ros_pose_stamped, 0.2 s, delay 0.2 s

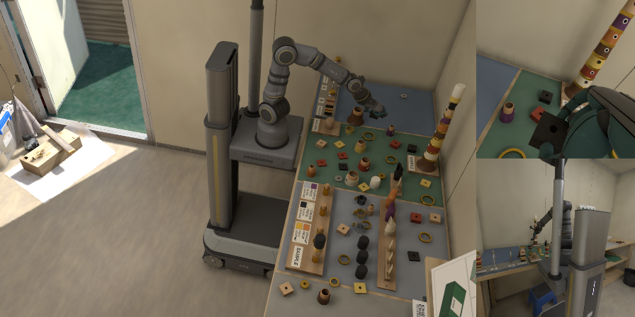R 468 137 148, 9 37 -93, 95 -32 -3, 20, tips 14 17 90, 14 61 91, 5 38 52. Base. Camera 263 -1418 1318, -17 69 -70, 97 25 1
pose: {position: {x: 0.4683, y: 0.1375, z: 0.1479}, orientation: {x: -0.798, y: -0.571, z: -0.145, w: 0.125}}
gripper: {position: 0.0200}
thumb: {thumb_x: 0.0141, thumb_y: 0.0168, thumb_z: 0.0904}
index: {index_x: 0.0137, index_y: 0.0612, index_z: 0.0913}
middle: {middle_x: 0.0053, middle_y: 0.0377, middle_z: 0.0525}
base: {forward: 0.0000, left: 0.0000, turn_left: 0.000}

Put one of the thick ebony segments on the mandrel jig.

pose: {position: {x: 0.4437, y: 0.2147, z: 0.1586}, orientation: {x: -0.887, y: -0.420, z: -0.165, w: 0.099}}
gripper: {position: 0.0051}
thumb: {thumb_x: 0.0135, thumb_y: 0.0237, thumb_z: 0.0884}
index: {index_x: 0.0148, index_y: 0.0532, index_z: 0.0888}
middle: {middle_x: 0.0053, middle_y: 0.0372, middle_z: 0.0531}
base: {forward: -0.0001, left: 0.0001, turn_left: 0.000}
